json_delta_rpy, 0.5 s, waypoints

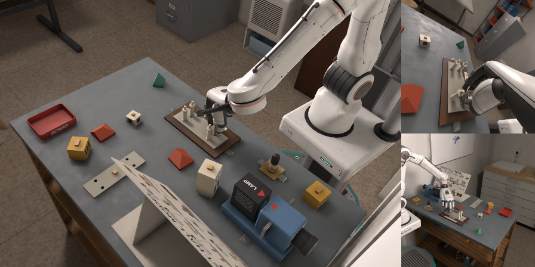R 428 -181 61, -5 -2 -100, -38 -92 4, 25, tips 21 43 176, 34 90 178, 9 90 178, -14 57 94, -31 55 84. Camera 964 373 849, -44 -52 -73, -80 60 6

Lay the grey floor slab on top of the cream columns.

{"arm": {"position": {"x": 0.1, "y": 0.0, "z": 37.2}, "thumb": {"thumb_x": 0.0, "thumb_y": -0.1, "thumb_z": 0.0}, "index": {"index_x": -0.1, "index_y": -0.2, "index_z": -0.1}, "middle": {"middle_x": -0.5, "middle_y": 0.3, "middle_z": -0.1}, "ring": {"ring_x": 0.0, "ring_y": 0.0, "ring_z": 0.1}, "little": {"little_x": 0.2, "little_y": 0.3, "little_z": 0.2}}}
